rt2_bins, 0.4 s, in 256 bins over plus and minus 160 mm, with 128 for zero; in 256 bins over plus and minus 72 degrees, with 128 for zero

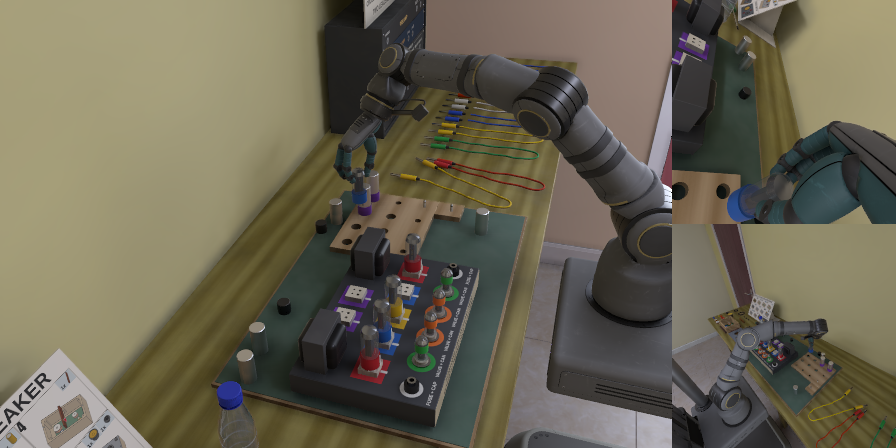R 569 -40 161, 0 0 -100, 63 78 0, 21, tips 13 22 105, 18 55 106, 4 54 106. Base. Camera 194 988 781, 32 -77 -55, -94 -35 -5

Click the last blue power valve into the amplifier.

0 111 149 147 128 128 98 237 128 128 128 128 128 128 128 128 128 128 128 128
